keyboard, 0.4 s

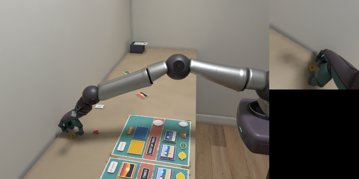R -287 645 859, 0 100 0, -94 0 34, 21, tips 16 22 107, 17 72 107, 6 44 74, -10 40 66, -21 39 60. Base. Camera 1439, -1 45 90, 100 2 0

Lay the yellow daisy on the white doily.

> f1
